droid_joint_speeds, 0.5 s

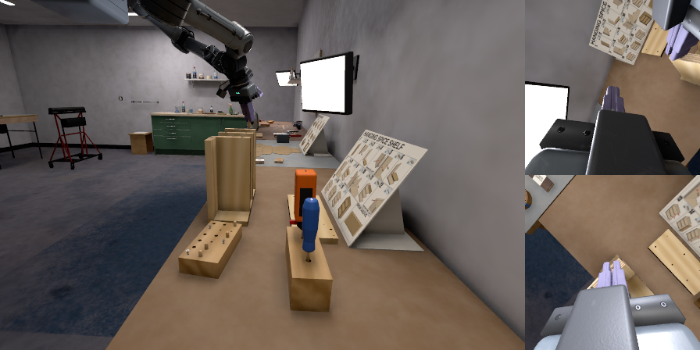R joints 55 12 -77 79 -57 -37 86, 509 76 1161, 28 31 -91, 75 -66 0, 6. L joints 49 62 -82 114 -6 -33 8, 549 193 1254, 74 -34 -58, -64 -12 -76, 0. Torso joints 780. Base. Camera 480 -922 1227, 8 96 -28, 100 -8 2

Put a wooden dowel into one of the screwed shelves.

[-0.03, 0.00, -0.02, -0.04, 0.08, 0.03, -0.08, 1.00, 0.00, 0.00, 0.00, 0.00, 0.00, 0.00, 0.00, 1.00, 0.000, 0.000, 0.000, 0.000]
